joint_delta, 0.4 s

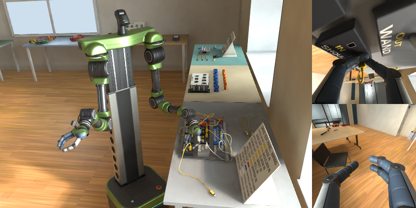R joints 38 7 128 0 -63 100, 465 -631 349, 16 -93 -34, -98 -20 8, 25, tips 0 -21 146, 12 20 147, -12 20 147. L joints 5 -6 106 19 -45 -160, 550 163 49, 29 -50 -82, 93 34 12, 1, tips 0 10 143, 12 2 140, -12 -18 147. Torso joints 670. Base. Camera 1759 -886 1147, -76 49 -43, 57 82 -6

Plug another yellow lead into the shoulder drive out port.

R501499501501500500500 L524485558512452488523t500512502i500480506m500496500
